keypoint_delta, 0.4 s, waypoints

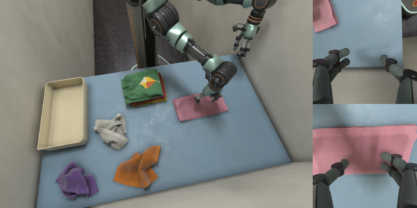R 256 698 329, 1 100 0, 97 -1 26, 64, tips 0 -41 145, 12 40 146, -12 40 147. L 438 617 580, -7 96 -28, 7 29 96, 60, tips 0 39 146, 12 -38 147, -12 -38 147. Base. Camera 760, 0 92 40, 100 0 0

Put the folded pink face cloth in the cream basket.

R492540498496500498505500500t500500500i500500500m500500500 L500500500499498496500501505t500500500i500500500m500500500 B500500500
